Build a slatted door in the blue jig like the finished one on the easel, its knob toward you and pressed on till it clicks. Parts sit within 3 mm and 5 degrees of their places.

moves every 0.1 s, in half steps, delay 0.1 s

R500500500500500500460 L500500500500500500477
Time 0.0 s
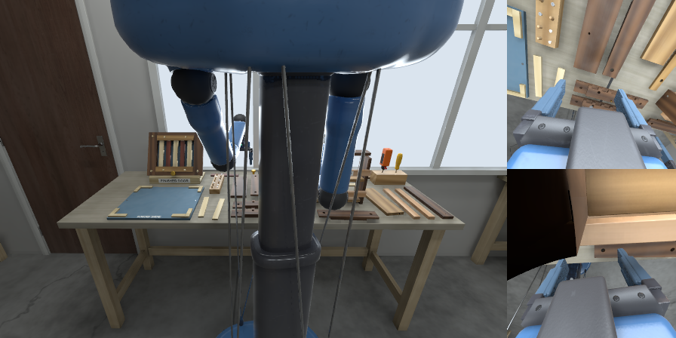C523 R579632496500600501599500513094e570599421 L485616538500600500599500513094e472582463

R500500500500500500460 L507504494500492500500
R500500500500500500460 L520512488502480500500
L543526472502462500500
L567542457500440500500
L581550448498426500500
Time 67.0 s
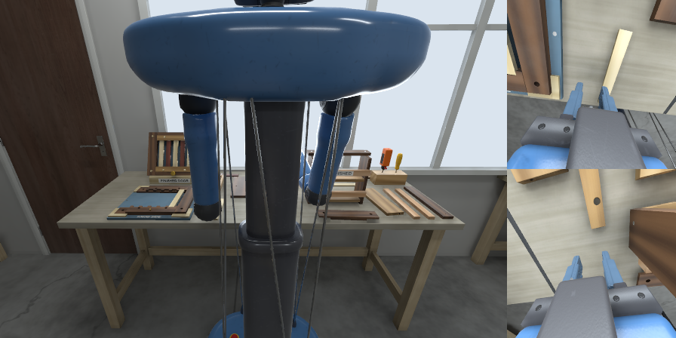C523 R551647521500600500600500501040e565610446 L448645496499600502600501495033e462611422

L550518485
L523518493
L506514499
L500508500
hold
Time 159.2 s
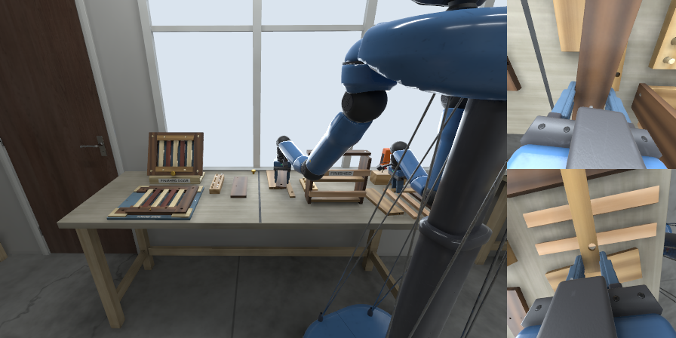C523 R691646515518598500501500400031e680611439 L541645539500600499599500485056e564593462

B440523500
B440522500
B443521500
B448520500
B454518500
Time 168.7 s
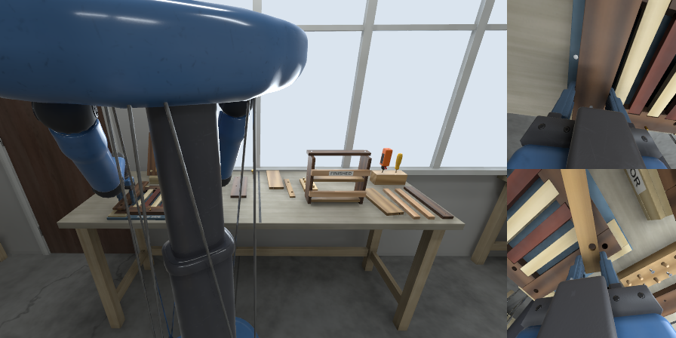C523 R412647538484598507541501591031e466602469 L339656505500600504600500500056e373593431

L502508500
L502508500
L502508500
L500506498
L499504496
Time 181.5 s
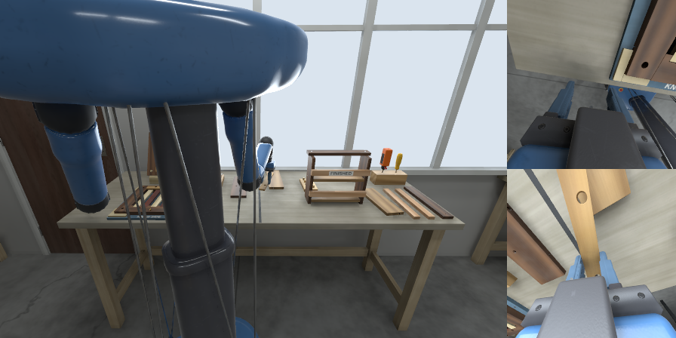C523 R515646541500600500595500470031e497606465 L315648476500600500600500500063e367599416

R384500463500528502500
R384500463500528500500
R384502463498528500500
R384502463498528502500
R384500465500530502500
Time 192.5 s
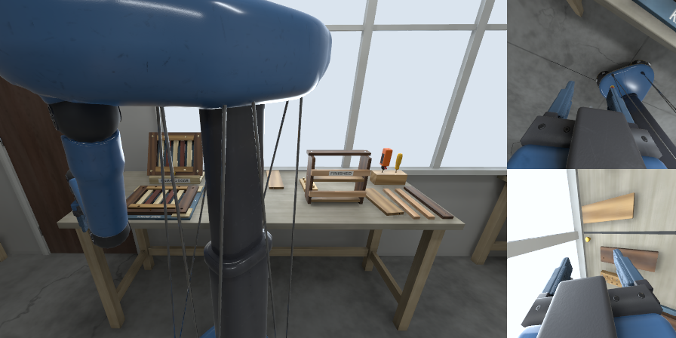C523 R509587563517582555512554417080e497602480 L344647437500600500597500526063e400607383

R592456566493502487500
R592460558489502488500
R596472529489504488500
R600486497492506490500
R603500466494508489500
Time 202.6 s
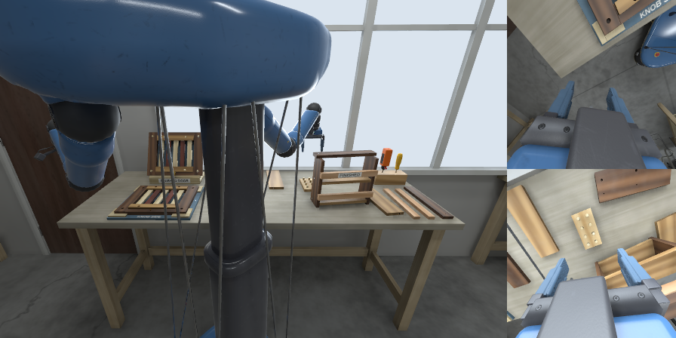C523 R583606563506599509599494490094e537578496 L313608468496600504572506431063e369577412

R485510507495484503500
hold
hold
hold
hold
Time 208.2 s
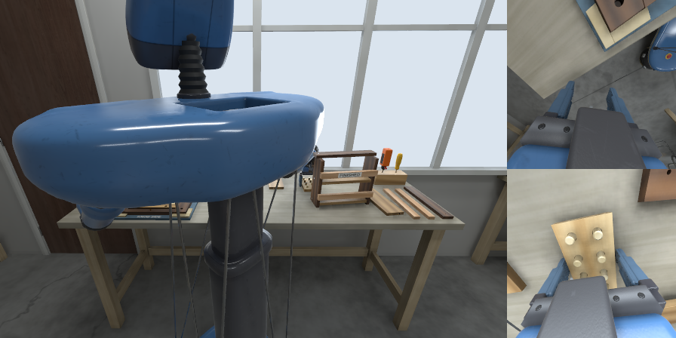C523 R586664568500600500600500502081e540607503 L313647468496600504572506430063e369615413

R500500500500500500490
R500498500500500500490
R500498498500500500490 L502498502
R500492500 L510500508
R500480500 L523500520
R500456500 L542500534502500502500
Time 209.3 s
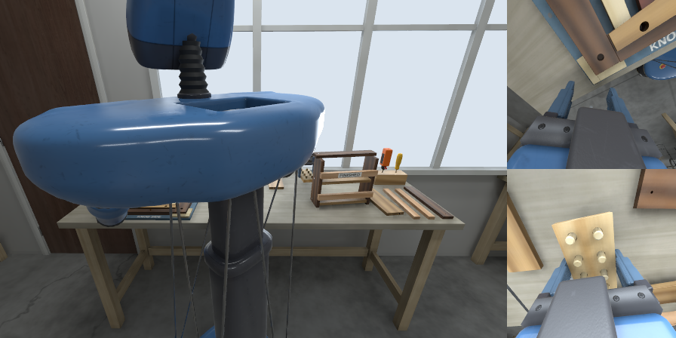C523 R580647570501600500599499513079e539607504 L330647482496600505572506430063e377616419

R408492530505450497500 L515500511
R416494528509452494500 L503500503
R437498520509464496500
R460498513506478499500
R481498506502490500500
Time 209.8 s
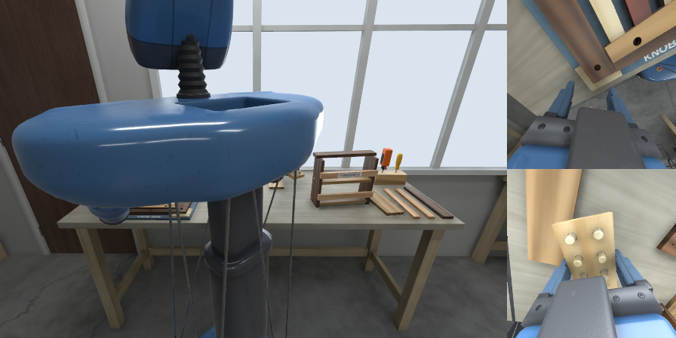C523 R560646576503600506587494548079e527614505 L333647485497600505572506430063e379615421

hold
hold
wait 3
L502500498
hold
hold
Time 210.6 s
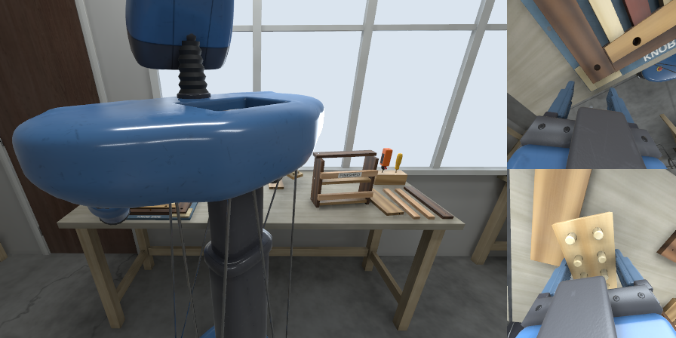C523 R558646577503600507585494552079e525615505 L333647485497600505572506430063e379615421

hold
R500496498 L500496498
R500488498e500492498 L500488498e498490500
R500478500e500480500 L500478500e498478500
R500468500e500468500 L500468500e500466500
R500460498e500462500 L500460498e500460500
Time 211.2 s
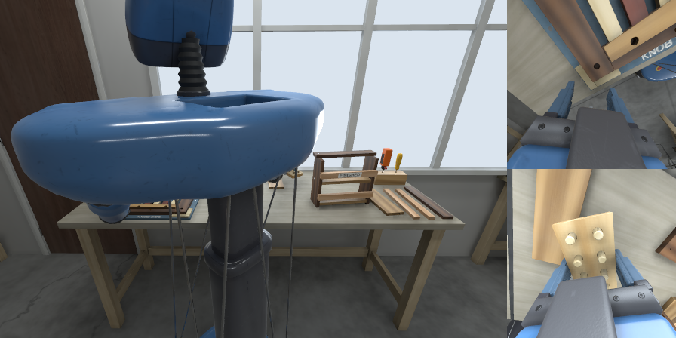C523 R558643577503600507585494552079e525613505 L333644485497600505572506430063e379613421

R500450498e500458500 L500452498e498456502
R500446500e500456502 L500448498e498454502
R500450500e500456502 L500452500e498456502
R500458500e500460500 L500458500e500458500
R500460500e500462498 L500460500e500460500
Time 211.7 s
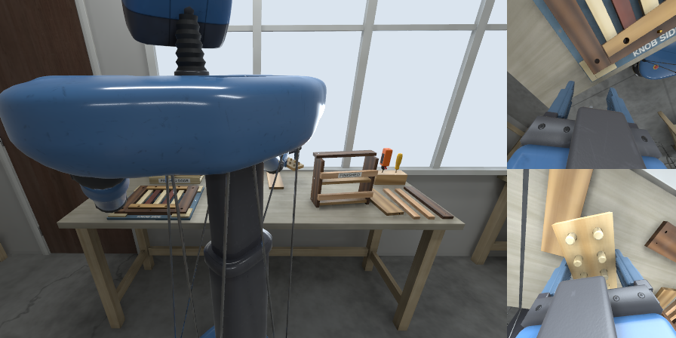C523 R558632577503600507585494552079e526601505 L333633485497600505572506430063e378601421

R500460500e500462498 L500462500e500460500
R500460498e500462498 L502462498e500460500
R502458498e500460500 L502458498e500458500
R502458498e500460500 L500460498e500458500
R500458500e500460500 L500460500e500458500
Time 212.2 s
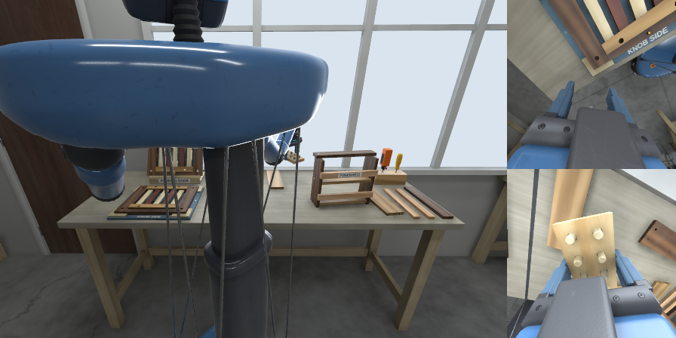C523 R558620577503600507585494552079e526590505 L333621485497600505572506430063e378590421

R500458500e500460500 L500458500e500458500
R500456500e500460500 L500456500e500458500
R500458500e500460500 L500458498e500460500
R500460498e500462500 L500462498e500460500
R500458498e500460500 L500460498e500460500
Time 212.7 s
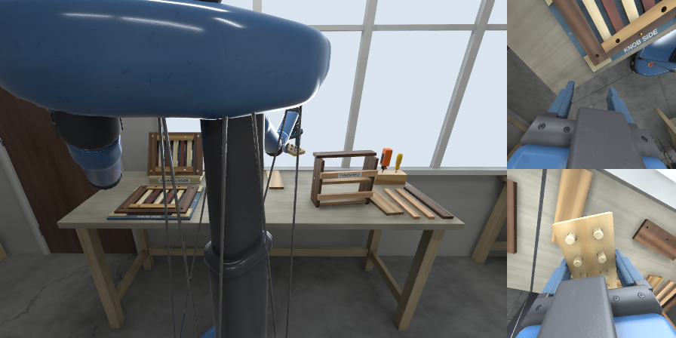C523 R558608577503600507585494552079e526579505 L333609485497600505572506430063e378579421

R500458500e500460500 L500460500e500458500
R500460500e500460500 L500460500e500460500
R500460498e500462498 L500460500e500460500
R500462498e500462498 L500464498e500460500
R500470500e499464496 L500472498e502462498
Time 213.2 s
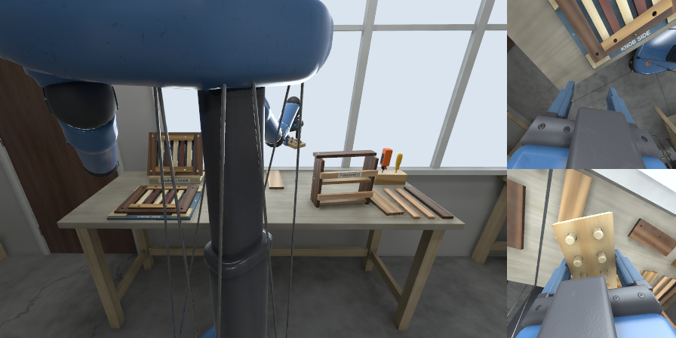C523 R558597577503600507585494552079e526568505 L333598485497600505572506430063e378568421

R500482500e499476496 L500484498e502476498
L500492500
hold
hold
L500498500
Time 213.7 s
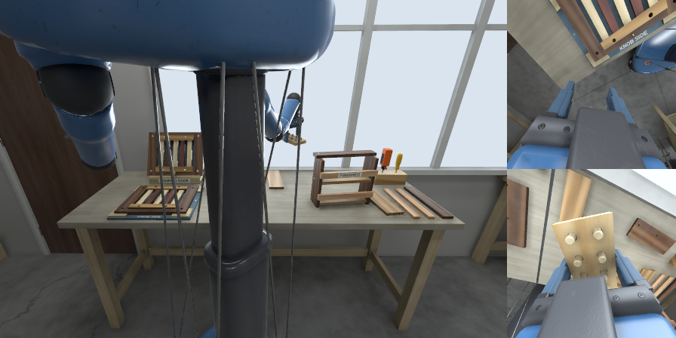C523 R558594577503600507585494552079e525563505 L333594484497600505572506430063e379563421

hold
hold
B502504497
B506510493
B510518488
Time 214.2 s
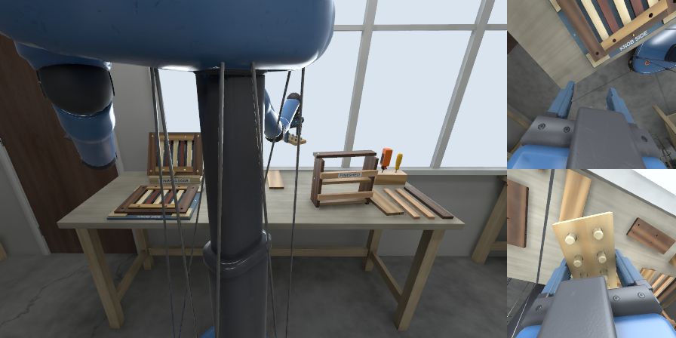C523 R558594576503600507585494552079e525563504 L333594485496600505571506430063e378563421

B514525484
B518531480
B521536476
B524541472
B527546469
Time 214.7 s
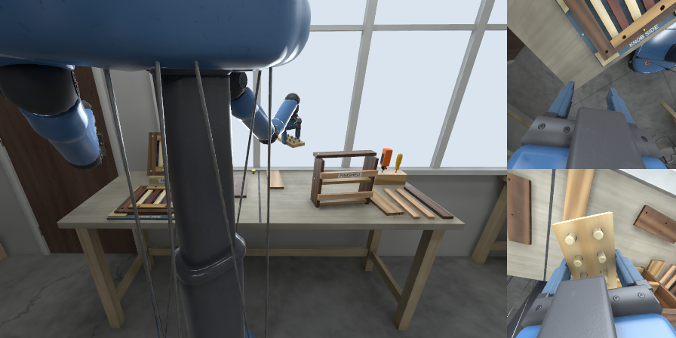C523 R554593566503600507589494546079e517563497 L324594490497600505567506426063e365563423

B530550466
B532553463
B534556461
B535558460
B536560460
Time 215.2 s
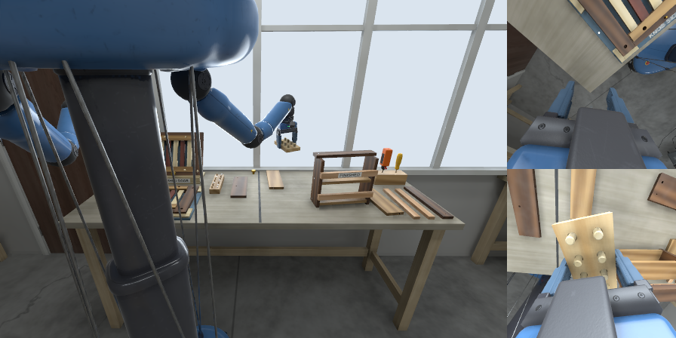C523 R545593544504600506594494532079e499563482 L305594503498600505555506417063e339563430

B536560460
R500498500 B536560459
B535559459
B534557461
B533554463
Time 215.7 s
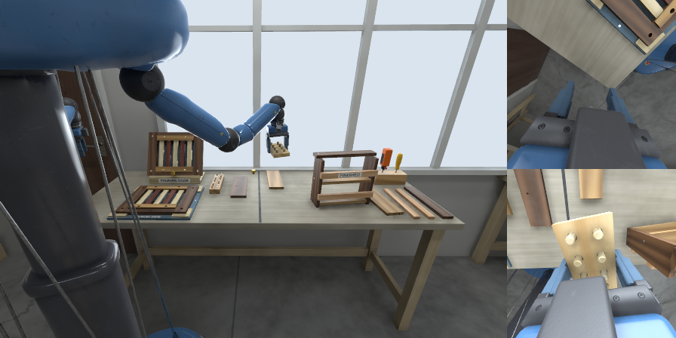C523 R530593523505600505598494517079e476563469 L287594519499600506541506409063e309563442

B531552465
B528548467
B525543470
B522538474
B519533478
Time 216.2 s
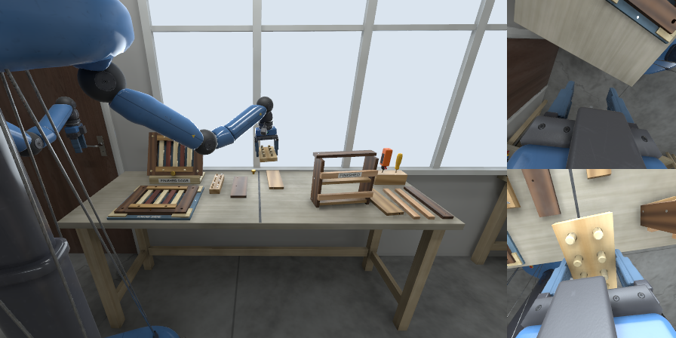C523 R517593508506600505600494505079e456563460 L275595535500600506529506405063e287563455

B516527482
B512520486
B507513491
B503507496
hold
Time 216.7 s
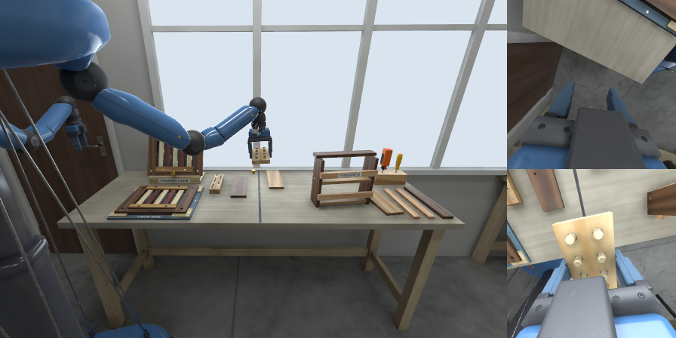C523 R510593502507600504600493499079e445563457 L270595542500600506524505403063e276563463

hold
hold
hold
hold
hold
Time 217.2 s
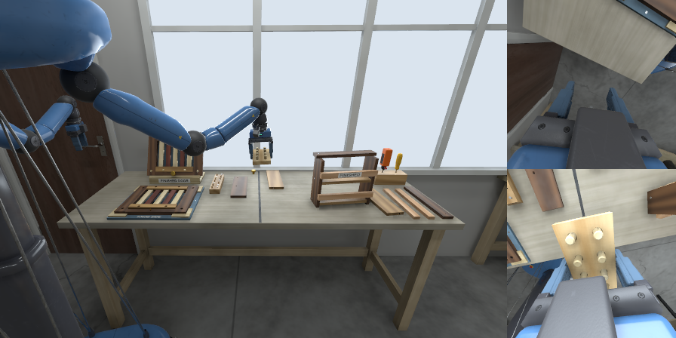C523 R511593501506600504600494499079e445563457 L271594542500600506524506403063e276563463

hold
hold
hold
R487510499
R470522502502500498500
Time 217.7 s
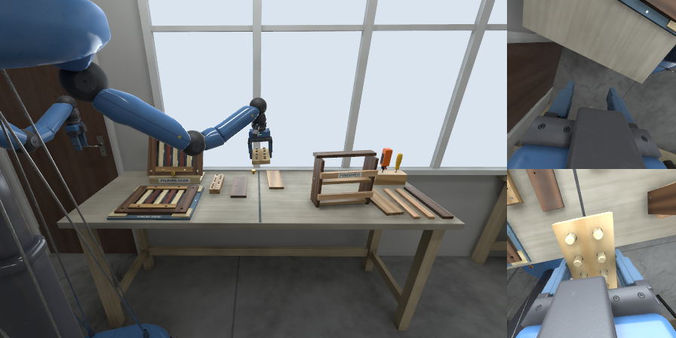C523 R510593502506600504600494499079e445563457 L271594542500600506524506403063e276563463

R444540504
R423556504
R409566505
R405568504497498505500
R407570504495498507500
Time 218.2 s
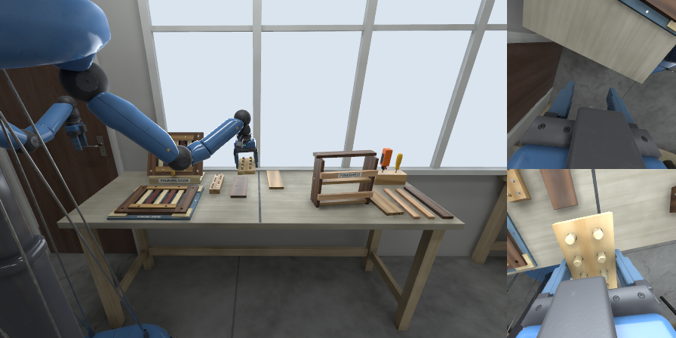C523 R494606503508600505600492499079e431577453 L271594542500600506524506403063e276563463

R407572504495500507500
R407570504497500505500
R405570504499500504500
R405570506499498504500
R405570506
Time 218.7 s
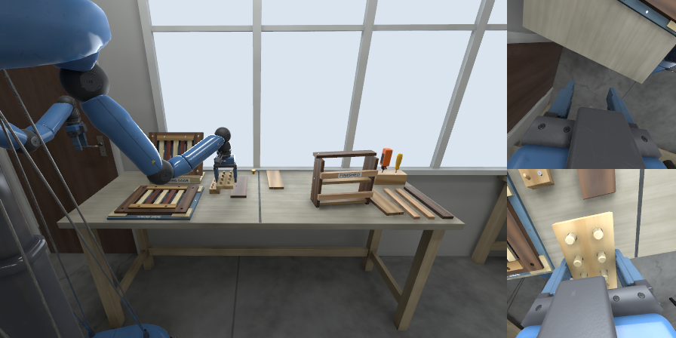C523 R466628503502600501600498500079e414588447 L271594542500600506524506403063e276563463

R409568505498500502500
R413568502498500502500
R431562502
R451552502500500502500
R476534501
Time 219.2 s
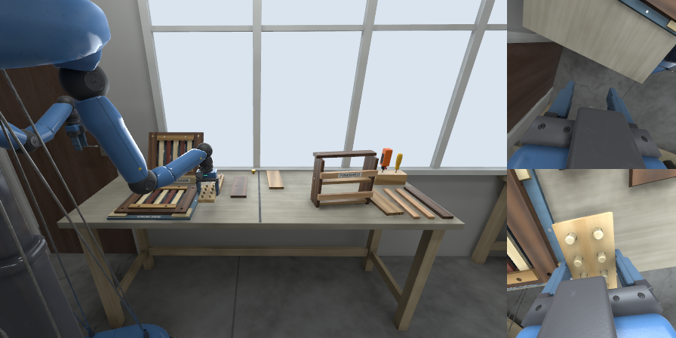C523 R444646504501600500600499501079e400594438 L271594542500600506524506403063e276563463

R492518500
R500508498
hold
hold
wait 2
R506508499
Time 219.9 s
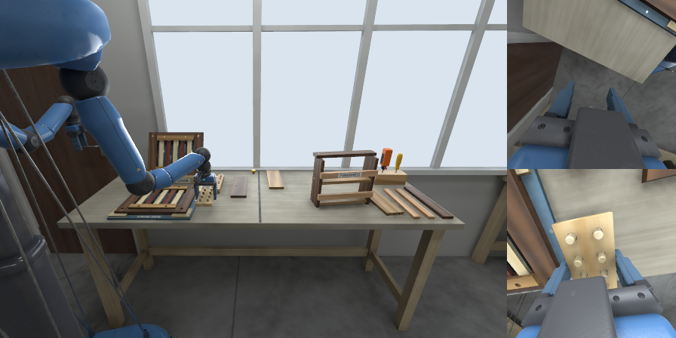C523 R442650504500600500600500501079e398595437 L271594542500600506524506403063e276563463

R509522496
R507538496498500502500
R505548497
R504546499
R502536500
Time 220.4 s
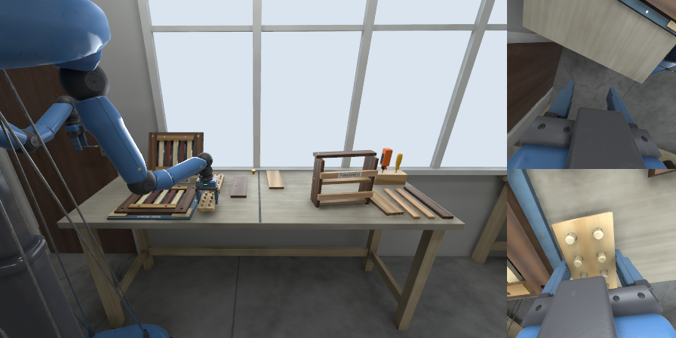C523 R443658504499600499600501501079e399594438 L271594542500600506524506403063e276563463

R500520500
R498510498
hold
hold
hold
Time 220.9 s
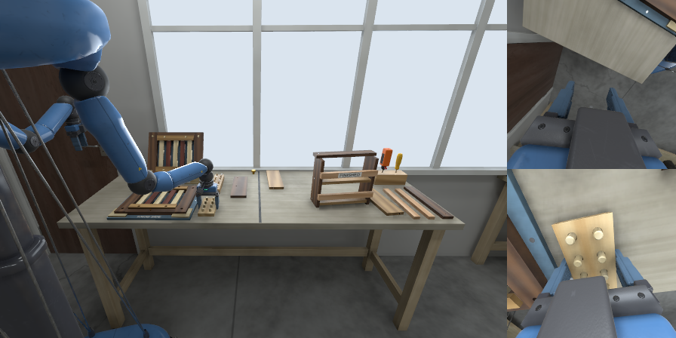C523 R443664504500600500600500501079e399594438 L271594542500600506524506403063e276563463

R502500500500500500513
hold
hold
hold
R500496500
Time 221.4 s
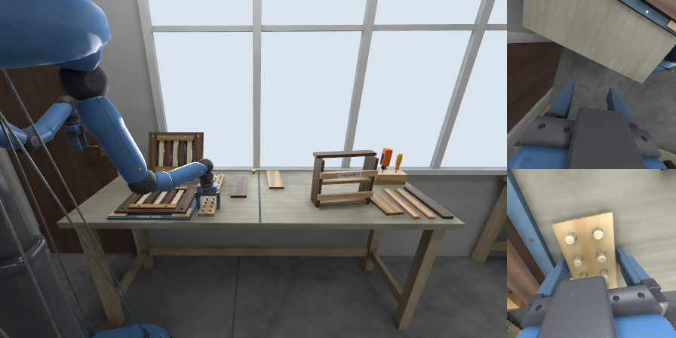C523 R444664504500600500600500501092e400594438 L271594542500600506524506403063e276563463

R498488500
R498476498
R499452494
R497430486
R489428466
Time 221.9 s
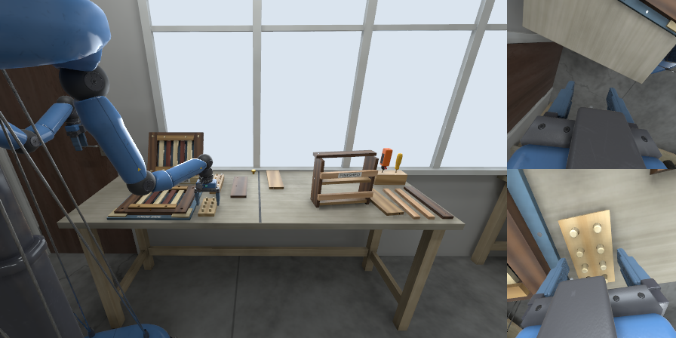C523 R443656503500600500600500501092e399595437 L271594542500600506524506403063e276563463

R480442445
R479472441
R481498451500500500500
R490512471
R498514490
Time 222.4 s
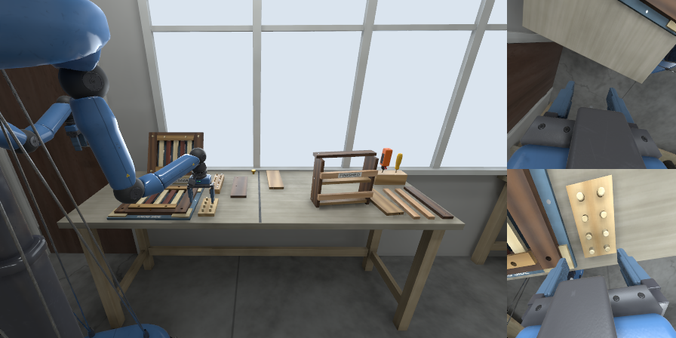C523 R439647490500600500600500501092e393597427 L271594542500600506524506403063e276563463

R500510500
hold
hold
hold
R500498498500500500460
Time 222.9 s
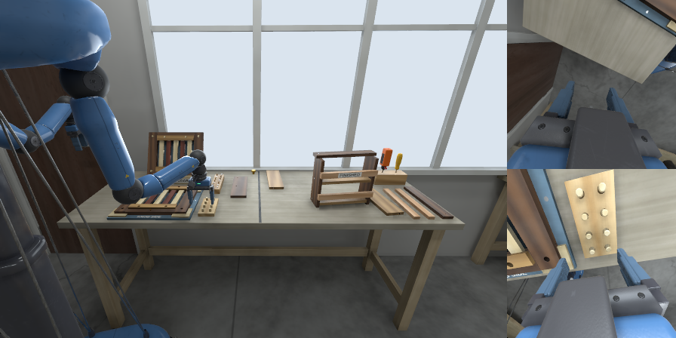C523 R439648490500600500600500501092e392597426 L271594542500600506524506403063e276563463

R500500500500500500460
R500500500500500500460
R500500500500500500460
R500500500500500500460
R500500500500500500466
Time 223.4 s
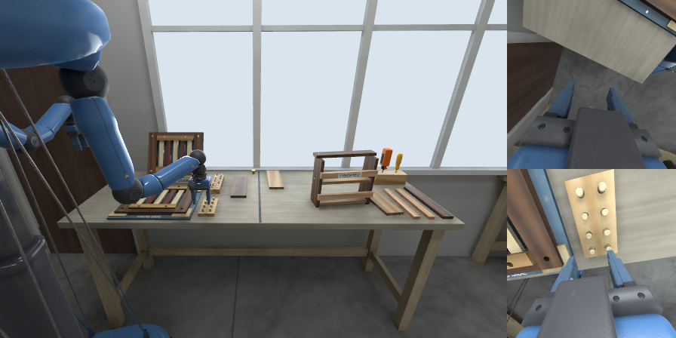C523 R439648490500600500600500501053e392597426 L271594542500600506524506403063e276563463

hold
hold
hold
hold
hold
R502510500
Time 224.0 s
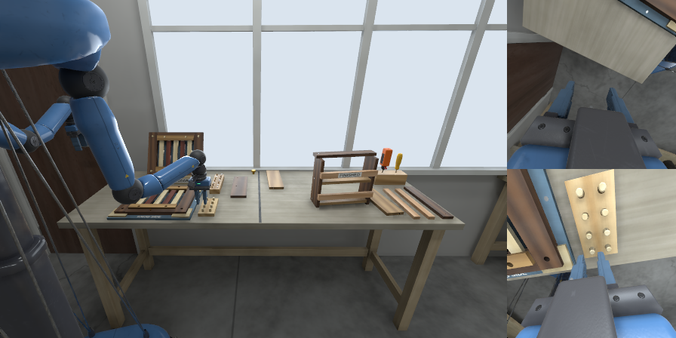C523 R439648490500600500600500501024e392597426 L271594542500600506524506403063e276563463

R502522500
R502530500
R502532502
R500526502
R500516500
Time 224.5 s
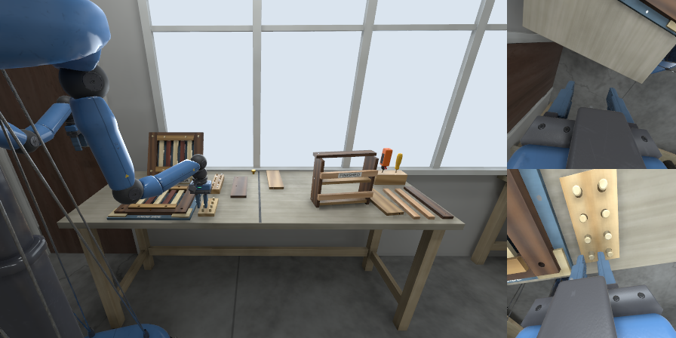C523 R439655490500600500600500501024e392597426 L271594542500600506524506403063e276563463

hold
R500502498
hold
hold
R500498500500500500476
hold
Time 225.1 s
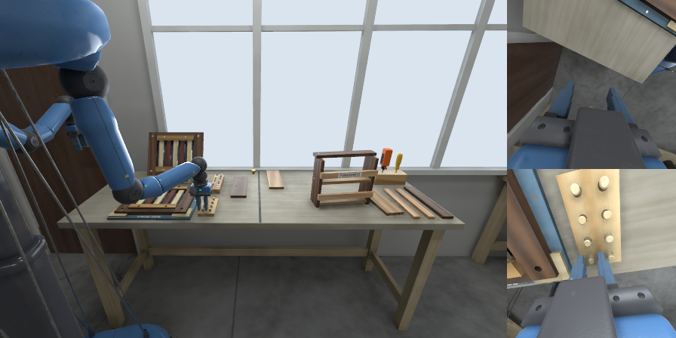C523 R439657490500600500600500501024e392597426 L271594542500600506524506403063e276563463

R500500500
hold
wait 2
R500498500
R500492500
R498480500
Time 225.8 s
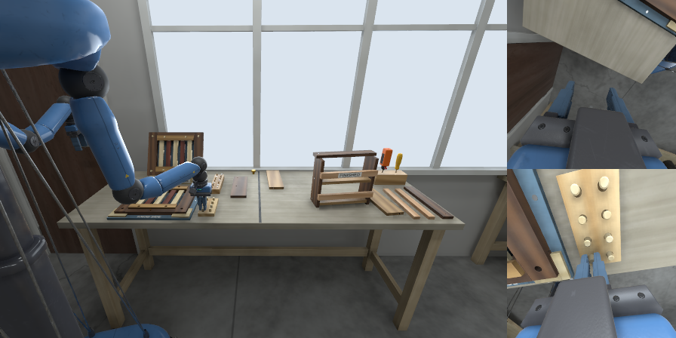C523 R439657490500600500600500501010e392597426 L271594542500600506524506403063e276563463

R494458499
R484442499
R455446499
R428462499
R408482499
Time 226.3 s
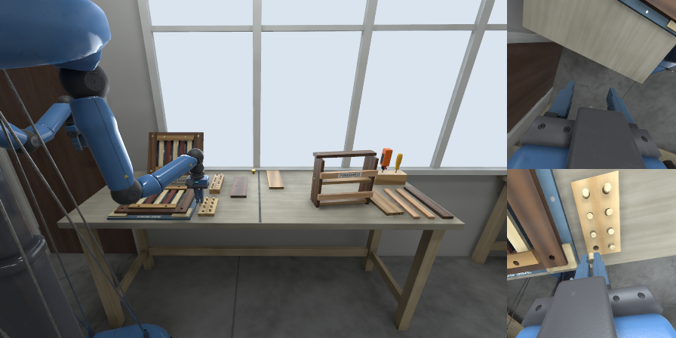C523 R435646490500600500600500501010e390597425 L271594542500600506524506403063e276563463

R404498500
R424512500
R451522500
R478524501
R494518501
